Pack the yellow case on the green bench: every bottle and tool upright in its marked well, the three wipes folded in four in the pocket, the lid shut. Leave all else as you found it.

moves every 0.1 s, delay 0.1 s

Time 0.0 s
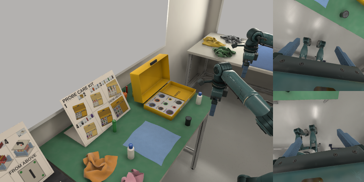C534 R653652525500600500541500591110e725623526 L596670465500600500540500592110e621629396

hold
R500497500 L500497500
R500491500e500491500 L500491500e500491500
R500483500e500482500 L500483500e500482500
R500477500e500478500 L500477500e500478500
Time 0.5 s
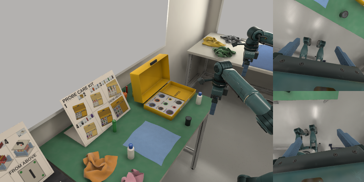C534 R653648525500600500541500591110e725619526 L596666465500600500540500592110e621625396

R500474500e499477499 L500474500e501478501
R500476500e499478499 L500476500e501479501
R500479500e500480500 L500479500e500480500
R500481500e500480500 L500481500e500480500
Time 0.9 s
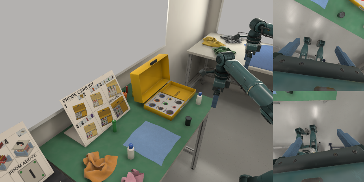C534 R653637525500600500541500591110e725609525 L596655465500600500540500592110e621616396

R500483500e501481501 L500483500e499480499
R500489500e502484502 L500488500e498483498
R500496500 L500496500
hold
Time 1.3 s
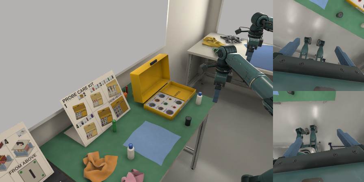C534 R653632525500600500541500591110e725602526 L596650465500600500540500592110e620609395

hold
hold
hold
hold
R502500502500501500500
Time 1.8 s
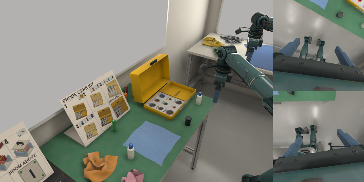C534 R653632525500600500541500591110e725603526 L596651465500600500540500592110e620609395

R505500504500502500500
R510501508501503500500
R514502511501504501500e515502501
R518503514501506501500e519503500
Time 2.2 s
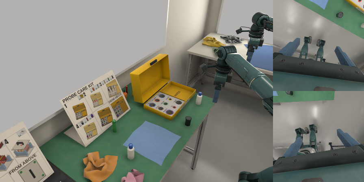C534 R656633528500600500544500590110e729604527 L596651465500600500540500592110e620609395

R522504516501507500500e521506501
R525507517501508500500e523509502
R528509517500508501500e527512503
R530512517500508501500e528515503
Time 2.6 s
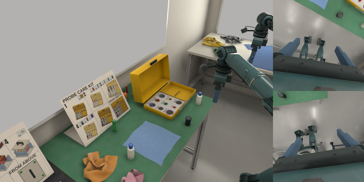C534 R667635535499600502554499584110e740608527 L596651465501600500540500592110e620609395

R530516517499508500500e528517504
R530520515498508500500e528521505
R529523512498507500500e527524505
R526526509497506500500e524527506
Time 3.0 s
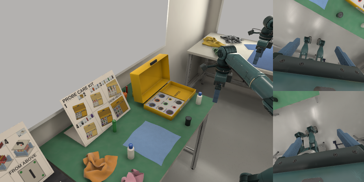C534 R680643542498600500564502577110e753617530 L596651465501600500540500592110e620609395

R522530506496505500500e521529507
R518532502496503500500
R513532498497500499500
R508532495497499499500e508531510
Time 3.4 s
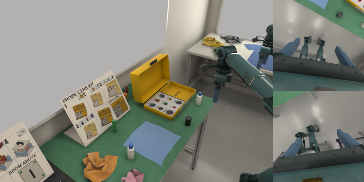C534 R690656544497600494569506572110e761631533 L596651465501600500540500592110e620609395

R503531492497497500500e504533511
R499530489497495500500e501532511
R495527487498495499500e495529512
R492525485500493499500e490527513
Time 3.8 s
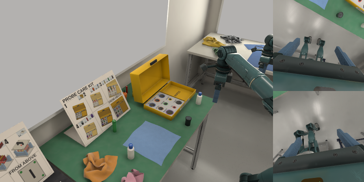C534 R691670540497599490565509575110e761645538 L596651465500600500540500592110e620609395

R491522484501492500500e488525512
R490518484501492500500e487520511
R490515484502492500500e486515510
R490513484503492500500e486512509
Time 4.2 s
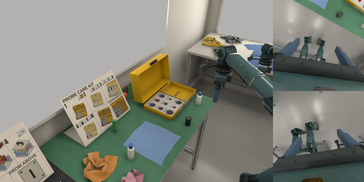C534 R687679533499600491556508582110e756654543 L596650465500600500540500592110e620609395

R491510486504492500500e486510509
R492508488503493500500e486507507
R493506489503494500500e488505506
R495505491503494500500
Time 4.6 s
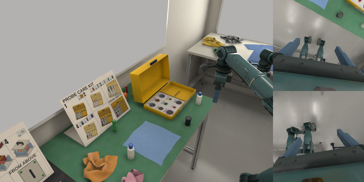C534 R683684527500600496547504588110e750658546 L596651465500600500540500592110e620609396

R496503493503495500500
R497502495502497500500
R498502497501498500500
R499501498
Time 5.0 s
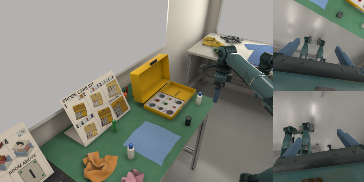C534 R681685524500600500541500591110e747658547 L596651465500600500540500592110e620609396

hold
hold
hold
B502500499
B508501497
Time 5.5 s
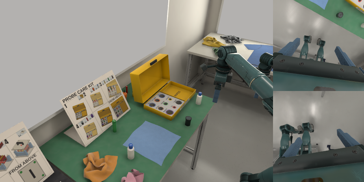C534 R681685524500600500540500592110e746658547 L596650465500600500540500592110e620609396

B518503494
B528504491
R498500501500500500500 B537505488
B545506486
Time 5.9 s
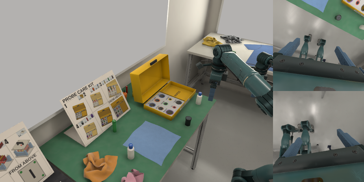C534 R675685527500600500542500591110e739658549 L588650470500600500542500591110e609609401

B552506483
R499501500 B558507481
B562508479
B565508478
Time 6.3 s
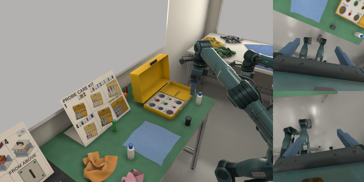C534 R658685536500600500547500588110e722658555 L568650483500600500547500588110e584609414

B566508478
B567508478
B564508479
B561507480
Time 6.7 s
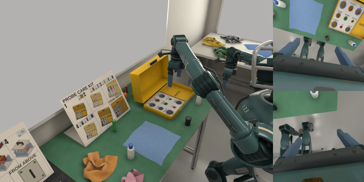C534 R637685548500600500553500585110e703658562 L545651502500600500553500585110e556609432

B556507482
B551506483
B543506485
B535505488
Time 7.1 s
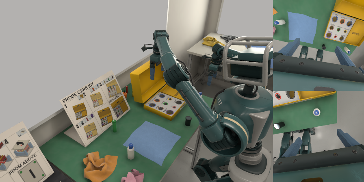C534 R621685559500600500558500582110e689658569 L526651518501600499557500582110e535609447

B526503491
B517502495
hold
hold
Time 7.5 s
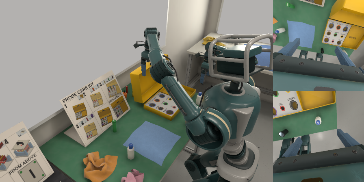C534 R615685564500600500560500580110e684658572 L519651525501600499559500580110e527609452

hold
hold
hold
hold
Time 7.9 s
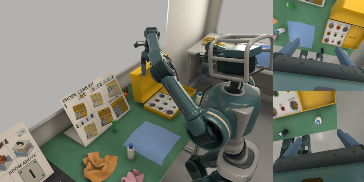C534 R615685564500600500560500580110e684658572 L519651525500600500559500581110e528609452

hold
R500502500 L499502497
R500505500500500500495 L498504493500500500497
R500508500 L496506488
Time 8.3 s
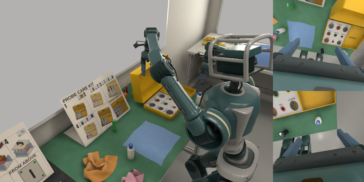C534 R615686564500600500560500580110e684658572 L519651524500600500559500581110e526609450

R500512500500500500492 L494509482500500500493
R500517500 L492513475
R500521499500500500494 L490516470500500500497
R499522499 L490517468e487499466
